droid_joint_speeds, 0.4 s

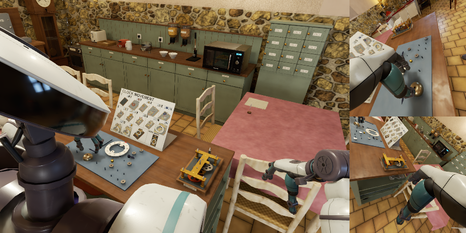R joints 10 55 26 124 75 -89 -10, 495 -455 251, 0 0 -100, 87 50 0, 119, tips 21 -14 152, 30 130 154, 6 130 155. L joints 41 59 -24 86 96 -79 -66, 635 458 83, 1 -1 -100, -30 95 -1, 65, tips 21 -15 153, 33 -101 155, 9 -101 155. Torso joints 542. Base. Camera -108 -245 837, 83 25 -50, 30 -95 3

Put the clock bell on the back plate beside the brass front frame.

[-0.01, 0.00, -0.01, 0.00, -0.01, 0.00, 0.00, 0.00, 0.000, 0.000, 0.000, 0.000, 0.000, 0.000, 0.000, 0.000, 0.000, -0.05, 0.01, -0.04, -0.11, 0.03, 0.07, -0.13, 0.45, 0.000, 0.000, 0.000, 0.000, 0.000, 0.000, 0.000, 0.000, 0.000, 0.003, 0.000, 0.000, 0.000]
